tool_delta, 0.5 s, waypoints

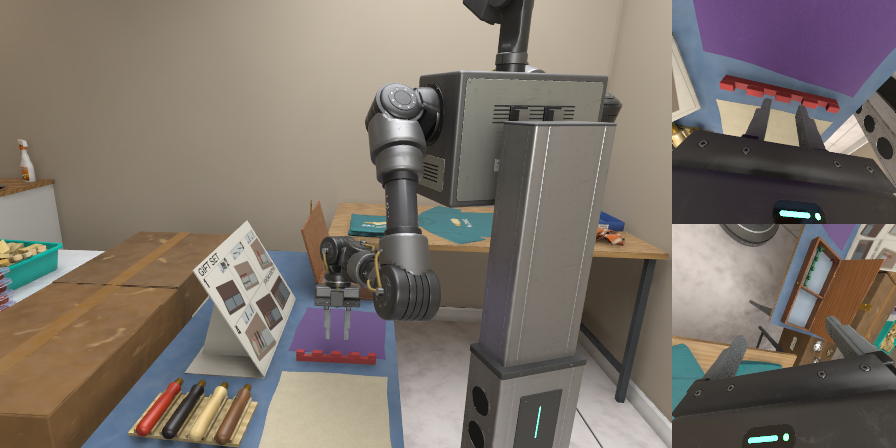R 395 182 1651, -38 89 -25, -74 -45 -50, 110. L 9 553 958, -1 97 -24, 100 0 -7, 35. Base. Camera 622, 0 27 96, 100 -1 0

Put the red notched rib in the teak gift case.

R500500500 L497502542500500500500
